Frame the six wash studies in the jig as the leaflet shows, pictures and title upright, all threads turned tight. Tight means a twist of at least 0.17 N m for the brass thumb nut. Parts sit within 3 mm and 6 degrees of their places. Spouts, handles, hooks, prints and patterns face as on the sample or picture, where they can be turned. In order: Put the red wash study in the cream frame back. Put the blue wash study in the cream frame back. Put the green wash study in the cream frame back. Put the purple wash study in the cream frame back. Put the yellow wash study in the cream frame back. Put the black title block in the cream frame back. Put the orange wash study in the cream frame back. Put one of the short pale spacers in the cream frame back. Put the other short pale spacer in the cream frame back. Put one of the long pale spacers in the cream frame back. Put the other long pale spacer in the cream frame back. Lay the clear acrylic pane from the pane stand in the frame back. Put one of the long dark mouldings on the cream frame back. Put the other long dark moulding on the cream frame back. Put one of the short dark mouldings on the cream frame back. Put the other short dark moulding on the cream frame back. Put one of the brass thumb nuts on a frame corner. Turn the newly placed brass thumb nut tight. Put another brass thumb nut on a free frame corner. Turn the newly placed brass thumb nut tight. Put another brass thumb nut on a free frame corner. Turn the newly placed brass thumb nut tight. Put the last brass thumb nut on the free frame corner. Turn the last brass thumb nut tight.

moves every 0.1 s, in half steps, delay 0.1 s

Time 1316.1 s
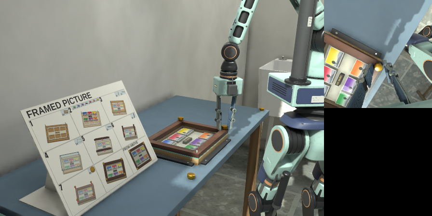C516 R565609576499600500597501525032e599458573

hold
hold
hold
hold
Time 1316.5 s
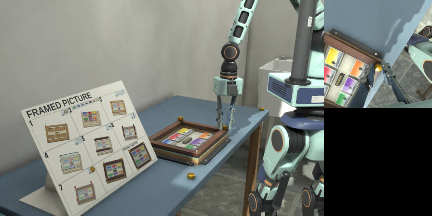C516 R565609576499600500597501525022e598458573

hold
hold
hold
R500500500500500500510
hold
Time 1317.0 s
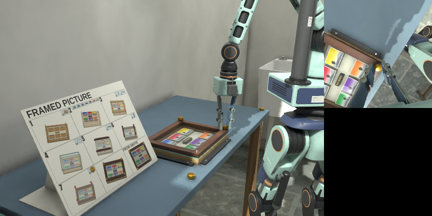C516 R565609576499600500597501525025e598458573

hold
hold
R500502500500500500479
hold
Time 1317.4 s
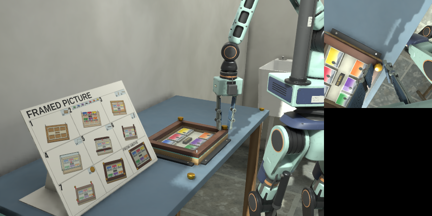C516 R565609576499600500597501525032e598458573

hold
hold
hold
hold
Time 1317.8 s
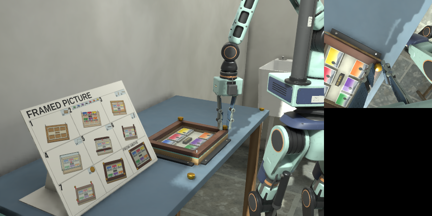C516 R565609576499600500597501525022e598458573

hold
hold
R500500500500500500510
hold
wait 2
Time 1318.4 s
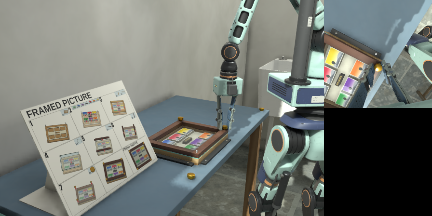C516 R564609576499600500597501525032e598458573

R500502500500500500479
hold
hold
hold
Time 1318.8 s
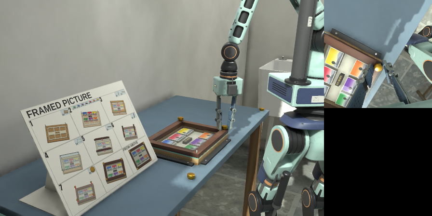C516 R565609576499600500597501525023e598458573

hold
hold
hold
hold
R500500500500500500510
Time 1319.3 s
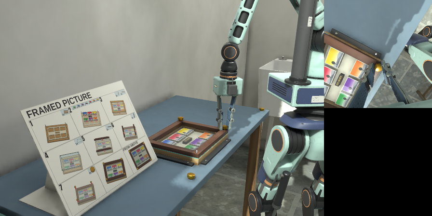C516 R565609576499600500597501525022e598458573

hold
hold
hold
R500502500500500500479
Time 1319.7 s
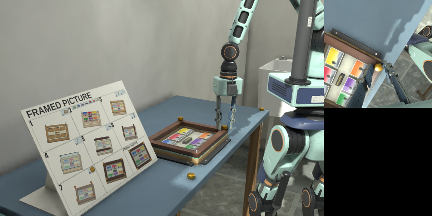C516 R564609576499600500597501525032e598458573

hold
hold
hold
hold
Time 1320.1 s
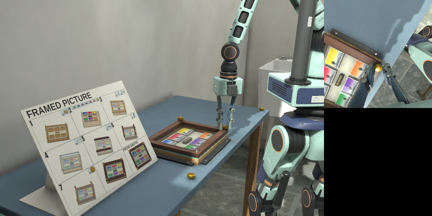C516 R565609576499600500597501525022e598458573

hold
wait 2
R500500500500500500510
hold
hold
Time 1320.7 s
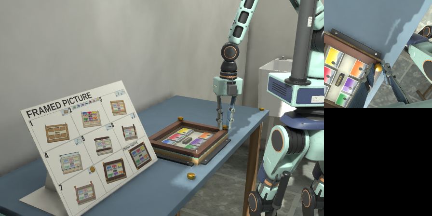C516 R564609576499600500597501524030e598458573

hold
R500502500500500500479
hold
hold
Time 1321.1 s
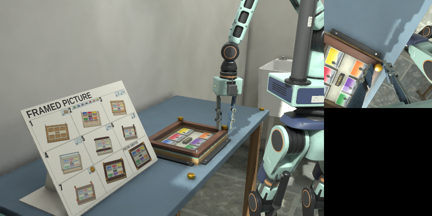C516 R565609576499600500597501524024e598458573

hold
hold
hold
hold
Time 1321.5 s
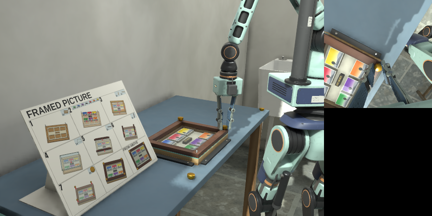C516 R565609576499600500597501524022e598458573

hold
R500500498500500500510
hold
hold
hold
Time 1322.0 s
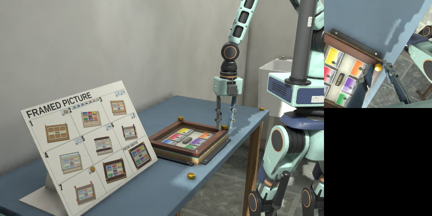C516 R564609576499600500597501524032e598458573

R500502500500500500479
hold
hold
hold
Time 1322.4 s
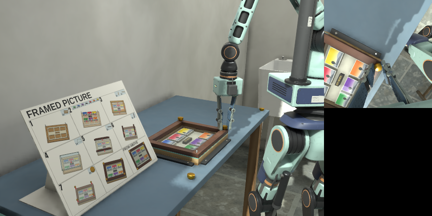C516 R565609576499600500597501524023e598458573

hold
hold
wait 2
R500500500500498500510
hold
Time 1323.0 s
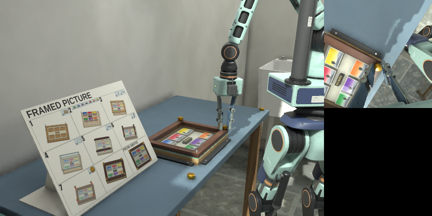C516 R565609576499600501597501525023e598458573

hold
hold
R500502500500500500479
hold
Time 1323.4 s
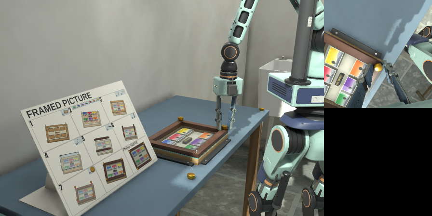C516 R565609576499600500597501525032e598458573

hold
hold
hold
hold
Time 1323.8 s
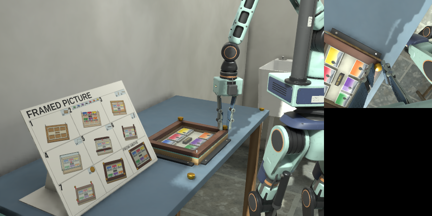C516 R565609576499600500597501525022e598458573

hold
hold
R500500500500500500510
R500500500500500500509
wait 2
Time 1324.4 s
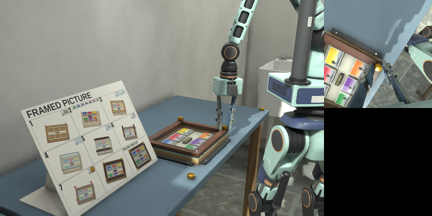C516 R564609576499600500597501525031e599458573

R500502500500500500480
hold
hold
hold
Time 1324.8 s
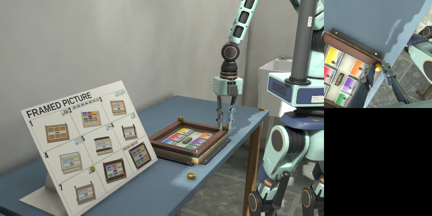C516 R565609576499600500597501525023e598458573

hold
hold
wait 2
R500500500500500500510
hold
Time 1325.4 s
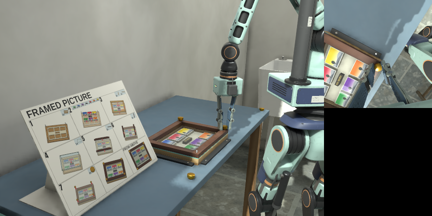C516 R565609576499600500597501525024e598458573

hold
hold
R500502500500500500479
hold
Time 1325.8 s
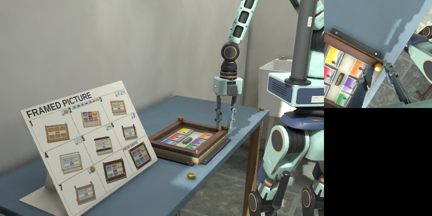C516 R565609576499600500597501525031e598458573

hold
hold
hold
hold
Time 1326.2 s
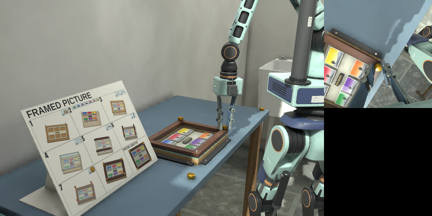C516 R565609576499600500597501525022e598458573

hold
hold
R500500500500500500510
hold
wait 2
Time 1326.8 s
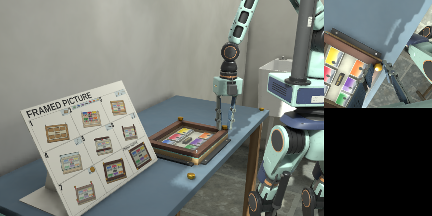C516 R564609576499600500597501525032e598458573

R500502500500500500479
hold
hold
hold
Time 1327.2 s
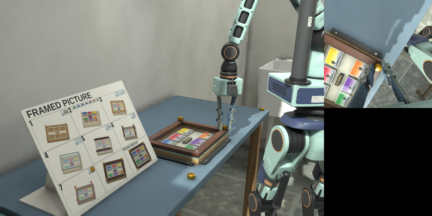C516 R565609576499600500597501525023e598458573

hold
hold
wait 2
R500500500500500500510
hold
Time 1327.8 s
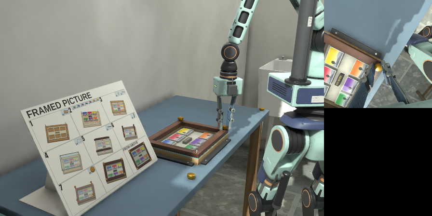C516 R565609576499600500597501525023e598458573

hold
hold
R500502500500500500479
hold
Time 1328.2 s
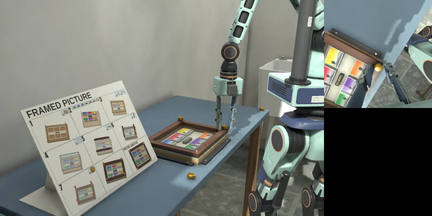C516 R565609576499600500597501525032e598458573

hold
hold
hold
hold
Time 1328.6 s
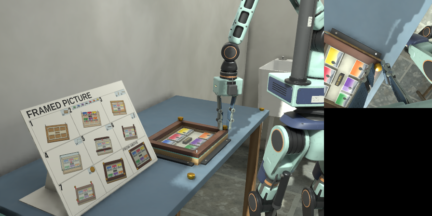C516 R565609576499600501597501525022e598458573

hold
hold
R500500500500500500510
hold
hold
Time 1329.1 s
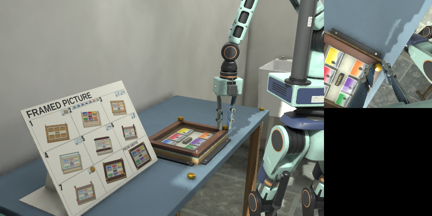C516 R564609576499600500597501525032e598458573

hold
R500502500500500500479
hold
hold
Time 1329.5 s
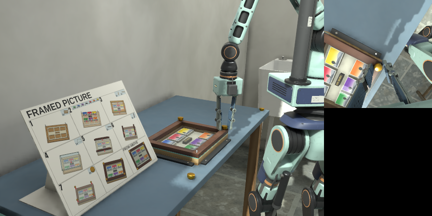C516 R565609576499600500597501525023e598458573

hold
hold
hold
hold
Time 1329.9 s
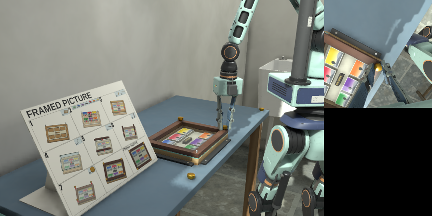C516 R565609576499600500597501525022e598458573

hold
R500500500500500500510
hold
hold
hold
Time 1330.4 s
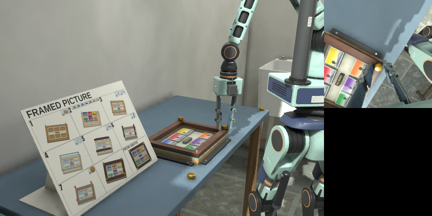C516 R564609576499600500597501525032e598458573

R500502500500500500479
hold
hold
hold
